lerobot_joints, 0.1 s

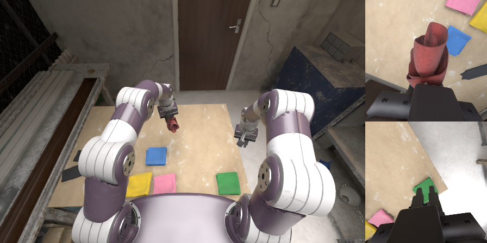R joints 14 16 53 79 -15 32 20, 424 -308 1081, -2 -14 -99, -36 -92 13, 16. L joints -12 43 30 57 4 49 -153, 555 68 1098, 1 -6 -100, -29 95 -6, 20. Torso joints 916. Base. Head 0 52. Camera 19 -1 1785, 62 0 -79, 0 -100 0
{"right_j1.pos": 13.6, "right_j2.pos": 16.2, "right_j3.pos": 53.2, "right_j4.pos": 78.9, "right_j5.pos": -15.0, "right_j6.pos": 31.9, "right_j7.pos": 20.3, "right_grip.pos": 17, "left_j1.pos": -12.3, "left_j2.pos": 43.3, "left_j3.pos": 29.6, "left_j4.pos": 56.8, "left_j5.pos": 4.1, "left_j6.pos": 48.9, "left_j7.pos": -153.4, "left_grip.pos": 21, "t1.pos": 916.1, "forward.pos": 0.0, "left.pos": 0.0, "turn_left.pos": 0.0, "pan.pos": 0.0, "tilt.pos": 51.9}

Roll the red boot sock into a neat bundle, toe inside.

{"right_j1.pos": 13.7, "right_j2.pos": 16.2, "right_j3.pos": 53.2, "right_j4.pos": 78.9, "right_j5.pos": -15.0, "right_j6.pos": 31.9, "right_j7.pos": 20.1, "right_grip.pos": 17, "left_j1.pos": -13.0, "left_j2.pos": 42.9, "left_j3.pos": 30.2, "left_j4.pos": 57.5, "left_j5.pos": 3.1, "left_j6.pos": 48.1, "left_j7.pos": -153.1, "left_grip.pos": 11, "t1.pos": 916.1, "forward.pos": 0.0, "left.pos": 0.0, "turn_left.pos": 0.0, "pan.pos": -0.1, "tilt.pos": 51.9}
